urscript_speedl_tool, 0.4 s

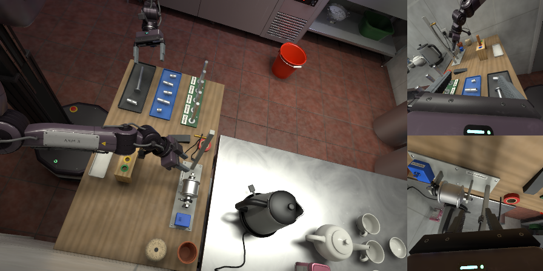R 116 865 300, 68 72 -11, -9 24 97, 47. L -62 822 739, 7 33 -94, -90 43 9, 110. Base. Camera 1005, 19 88 43, 98 -21 0

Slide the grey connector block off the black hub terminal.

speedl(in_tool([0.000, 0.002, -0.015, 0.00, 0.00, 0.00]), a=5) # right
rq_move(139) # right
speedl(in_tool([0.000, 0.000, 0.000, 0.00, 0.00, 0.00]), a=5) # left
rq_move(0) # left
set_base([0.000, 0.000, 0.000])
